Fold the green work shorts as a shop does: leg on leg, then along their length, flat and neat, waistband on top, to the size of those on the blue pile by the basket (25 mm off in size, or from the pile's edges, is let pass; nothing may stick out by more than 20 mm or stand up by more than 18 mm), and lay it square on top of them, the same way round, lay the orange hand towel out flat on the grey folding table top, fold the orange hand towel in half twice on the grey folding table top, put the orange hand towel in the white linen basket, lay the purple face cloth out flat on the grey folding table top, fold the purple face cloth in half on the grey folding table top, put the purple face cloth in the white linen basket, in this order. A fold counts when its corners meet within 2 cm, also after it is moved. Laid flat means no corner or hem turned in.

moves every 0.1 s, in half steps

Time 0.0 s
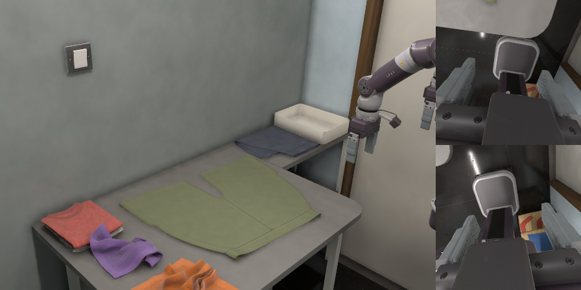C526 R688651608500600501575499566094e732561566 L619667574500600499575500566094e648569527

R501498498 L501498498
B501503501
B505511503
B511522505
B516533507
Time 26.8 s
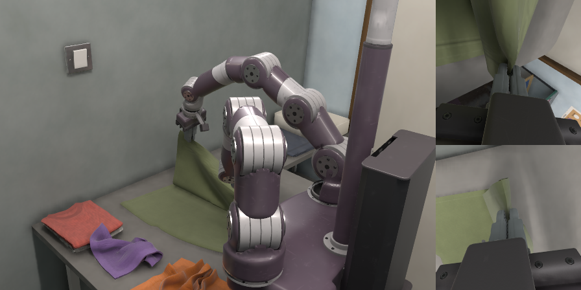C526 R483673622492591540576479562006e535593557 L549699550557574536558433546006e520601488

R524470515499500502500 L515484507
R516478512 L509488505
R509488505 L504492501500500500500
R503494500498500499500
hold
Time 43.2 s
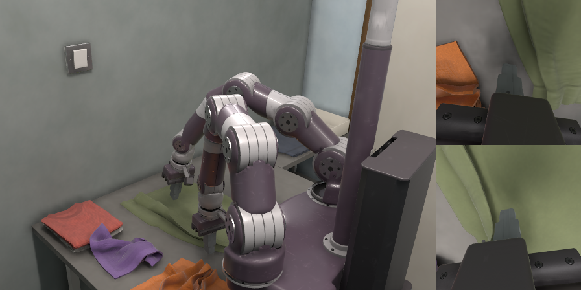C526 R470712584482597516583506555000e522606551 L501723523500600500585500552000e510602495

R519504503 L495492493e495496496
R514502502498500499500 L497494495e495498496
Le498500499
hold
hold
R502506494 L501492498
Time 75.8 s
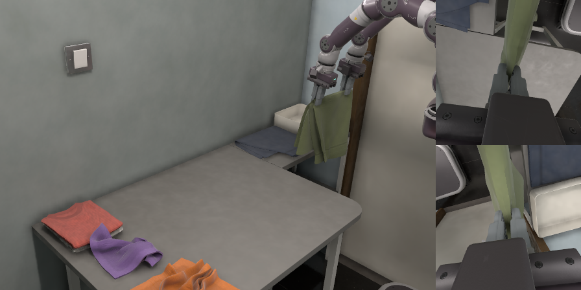C526 R633651686491599510433486573012e685548658 L599652653491599510567514427008e639552605

R469498468500496500500 L473498464499498502500 B499484493
R471498470 L472498465499496502500 B500485493
R472498471499498502500 L475498468 B500485493
R474498472499498502500 L476498469 B499486493
R475496473 L478496470499498502500 B499487494
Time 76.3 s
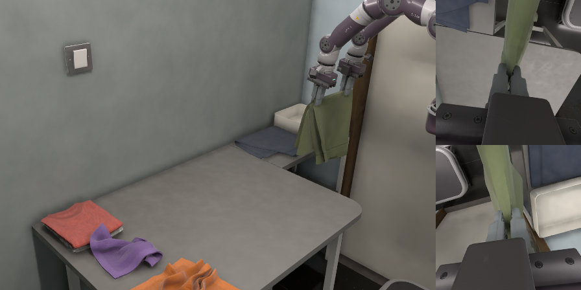C526 R633651686491599510433487573012e689551660 L598653653491599510567513427008e642551609

R480496475500498500500 L481496470500496503500 B500488494
R481498476500496500500 L481496473 B500489494
R481498479 L483498477500498500500 B499490495
R483498483 L486498480 B499491496
R486498483 L489498480500498500500 B500492496
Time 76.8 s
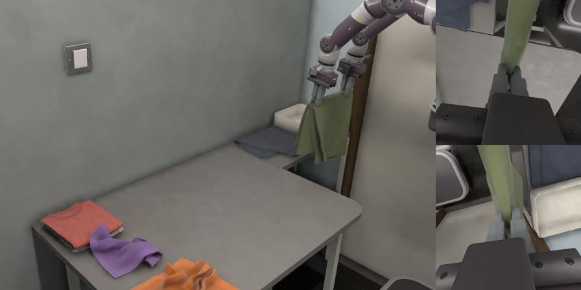C526 R633651686491599510433487573012e691553662 L599652653491599510567513427008e644551611

R490496487500498500500 L490496484 B500493497
R491496489 L492498488 B500494497
R494498492 L495498490 B500496498
R497498495 L497498492 B500497499
hold
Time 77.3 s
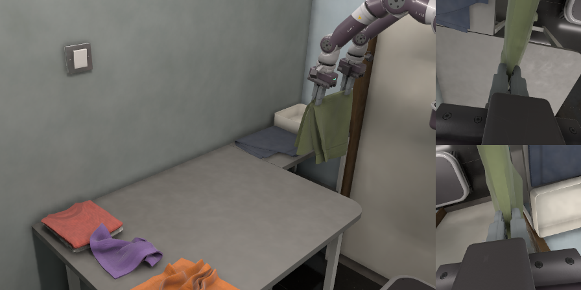C526 R633651686491599509433487573012e692554663 L599653653491599510567513427008e645551612

R500498494 L498496493500498500500
R501498493 L499496492
R502498491 L502496491 B502500499
R507496492 L507498492 B503500499
R510498495 L510498495 B504500500
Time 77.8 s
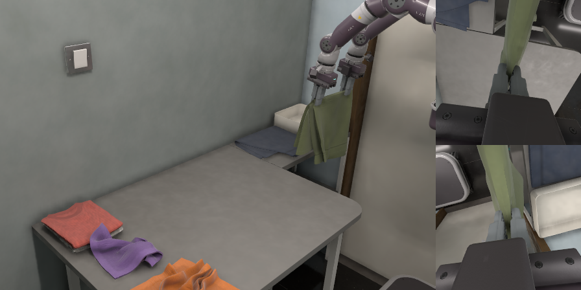C526 R633651685491599510433487573012e692554662 L598652652491599510567513427008e645550612

R511498494 L511498494 B505500500
R511496491 L511496491 B507500500
R512496489 L512496489 B507500500
R513498488 L513498488 B508500500
R517498486 L516498485 B509499500
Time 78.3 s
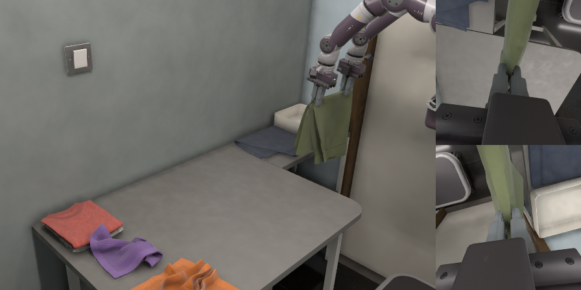C526 R633651685491599510433487573012e691552663 L598653652491599510567513427008e644549613

R519496484 L516496485 B510499500
R519498484 L517496483 B511500500
R520498483 L518496482 B512500500
R520496480 L518498479 B512500500
R521496479 L520498480 B513500500
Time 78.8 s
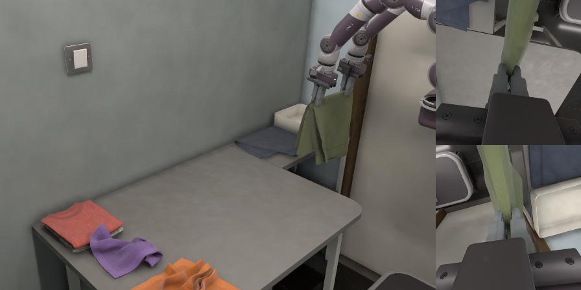C526 R633651685491599510433487573012e689549666 L598652652491599510567513427008e642546615

R524496478 L522498477 B514500500
R524498478 L522496477 B514499500
R524498478 L522496477 B515499500
R525498477 L524498476 B516500500
R525498477 L524498476 B516500500
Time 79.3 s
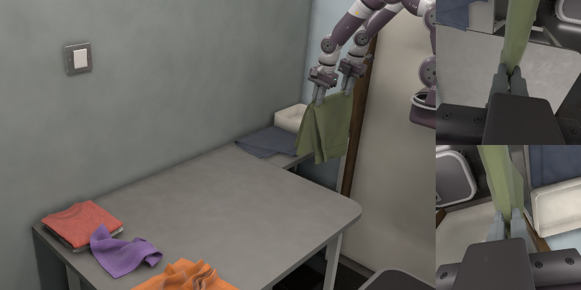C526 R633651685490599510433486573012e687545668 L599652652491599510567513427008e640543617

R524498476 L524498476 B516500500
R526496473 L525498474 B517499500
R528496474 L526498473 B517499500
R529498475 L526496473 B517499500
R528498474 L528496474 B517500500
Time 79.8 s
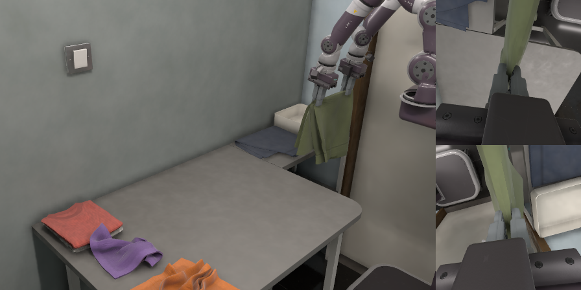C526 R633651685491599510433486573012e684542671 L599652652491599510567514427008e638540619

R526498473 L526498473 B518500500
R526498473 L525498471 B518500500
R527498475 L524498473 B517500500
R527498475 L525498474 B517499500
R528496474 L526498473 B517499500
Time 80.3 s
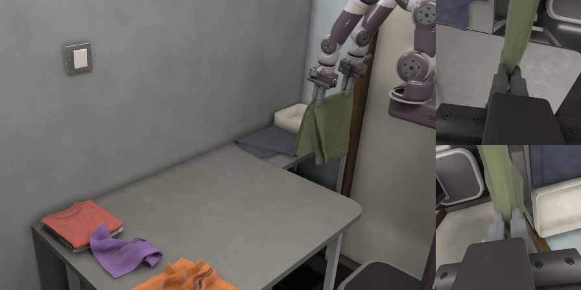C526 R633651685490599510433487573012e681539674 L599653651491599510567513427008e636538622

R529496475 L528496474 B517500500
R527498475 L525498474 B516500500
R525498474 L522498474 B516499500
R524498476 L522498474 B516499500
R524498478 L522496477 B516500500
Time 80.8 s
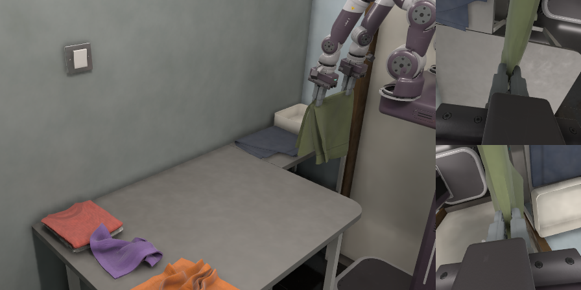C526 R633651685490599510433486573012e678537677 L599652651491599510567513427008e634536625

R525498480 L522498477 B515500500
R523498480 L521498479 B514500500
R523498480 L521498479 B513500500
R521496481 L520498477 B512500500
R520498480 L518498479 B512499500
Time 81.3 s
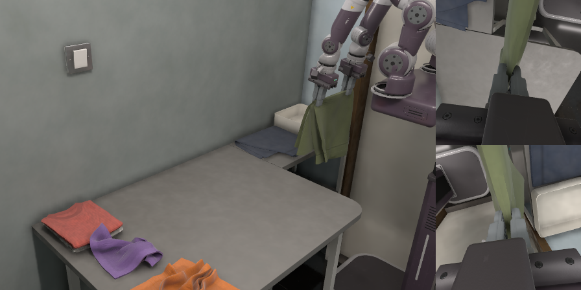C526 R633651685490599509433486573012e676535680 L599652651491599510567513427008e633535627

R520498483 L517498483 B511499500
R517498486 L515498486 B510500500
R516498487 L515498486 B509500500
R515498486 L513498485 B509500500
R513498488 L512498486 B508500500
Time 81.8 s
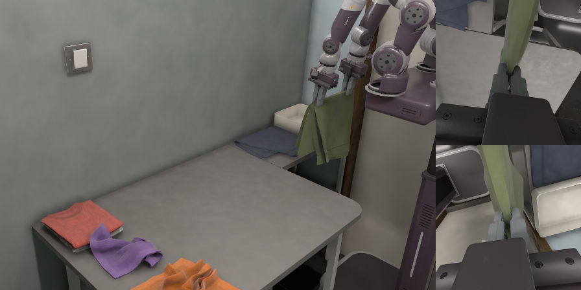C526 R634651684490599509433487573012e675535682 L599652651491599510567513427008e632534628

R512498492 L509498489 B507500500
R511498494 L508498491 B505500500
R510498495 L509498492 B504500500
R508498494 L508498494 B503500500
B503500500
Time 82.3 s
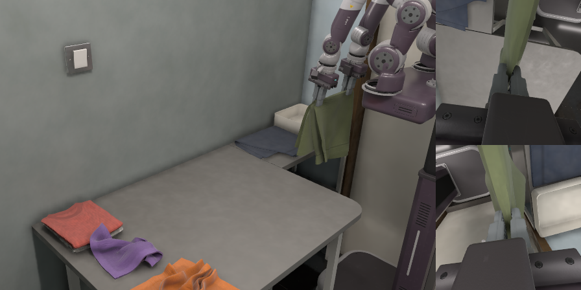C526 R634651684490599509433487573012e674534683 L599652651491599510567513427008e631533630

R504498498 L503498497
hold
hold
hold
R503498500 L503498500
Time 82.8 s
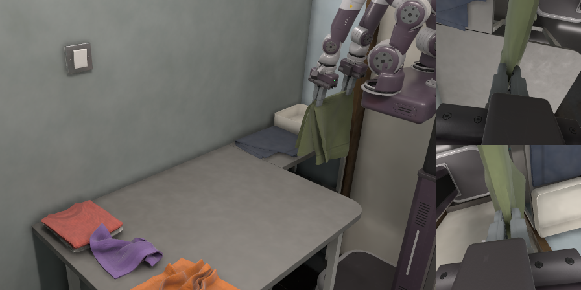C526 R633651684491599509433487573012e674534683 L599652651491599510567513427008e631533630

hold
hold
hold
hold
hold
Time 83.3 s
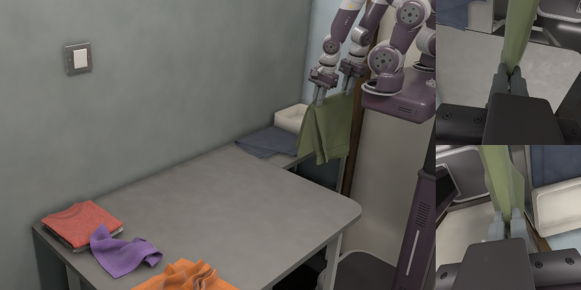C526 R633651684491599509433487573012e674534683 L599653651491599510567513427008e631533630

hold
hold
hold
hold
hold
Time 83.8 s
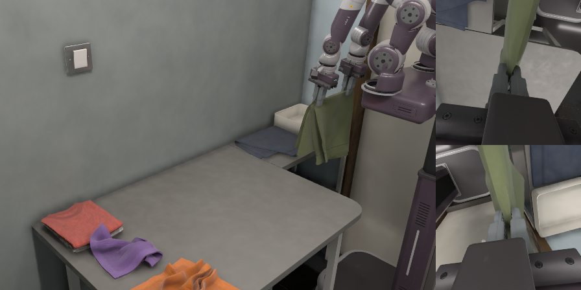C526 R633651684491599509433487573012e674534683 L599652651491599510567513427008e631533630

hold
hold
hold
hold
R502500501
R502504504 L499504504
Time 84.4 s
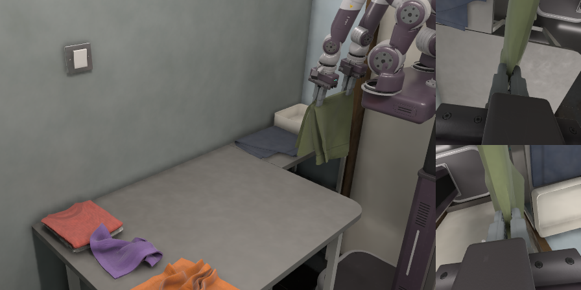C526 R633651684491599509433487573012e674534683 L599652651491599510567513427008e631533630

R498512509 L498512509
R494520513502500501500 L494520513502500501500e473510519
R491524519 L490524518503500503500e469514524
R489528522503498503500 L489528522
R488532524 L488530524503500503500
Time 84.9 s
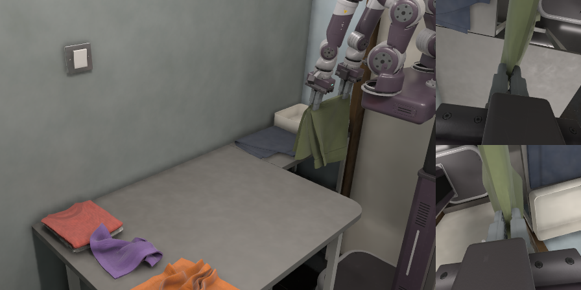C526 R631657688490599510433485573012e669539684 L597659655491599511567514427008e624537635

R486530525503500503500 L486528525
R486528525503500503500 L486526525503498505500
R485526527503500503500 L485526527
R485524527503500503500 L486524528503500503500
R482522527503500503500 L484522528503500503500
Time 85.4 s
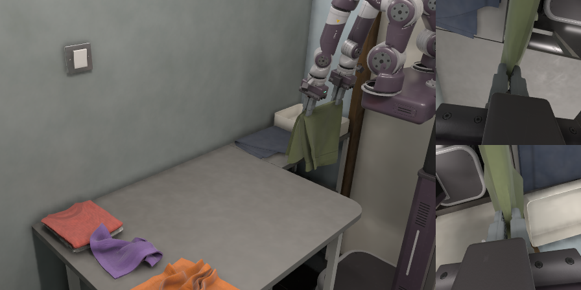C526 R626666695488599513433483572012e662546687 L593667662488598513567517428008e620545640

R482520527504500501500 L484518528503500503500
R482518527503500503500 L481516528503500503500
R482516527503500503500 L481516528503500503500
R481512528503500503500 L481512528503500503500
R480510530503500503500 L481510528503500503500
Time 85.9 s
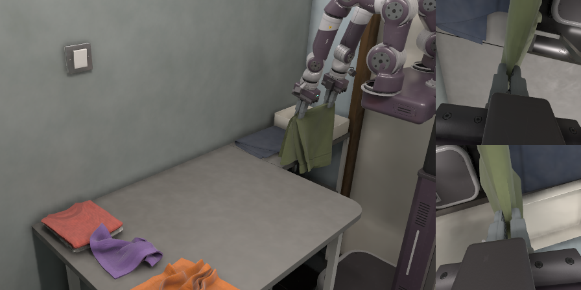C526 R621671703487598515433480572012e658552691 L587672669487598515567520428008e615551645

R478508529503500503500 L480508530503500503500
R478508529503500503500 L478506531503500503500
R475506532 L478504531503500503500
R477506533503500503500 L477504533503500503500
R477504533 L476504534503500503500
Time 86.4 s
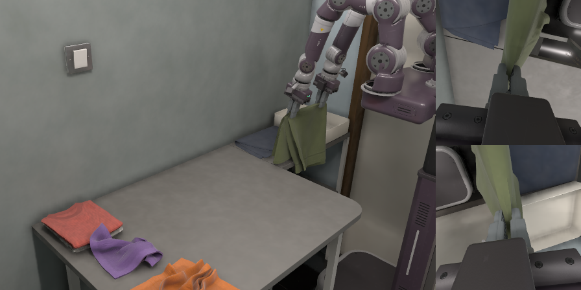C526 R614674711485597517434478571012e654556696 L580675678485597517566522429008e611555650

R475504532503500503500 L477506533503500503500
R475506532 L475506532
R475508529503500503500 L477508530503500503500
R475510529503500503500 L477510530505500504500
R477512530502500504500 L477510530
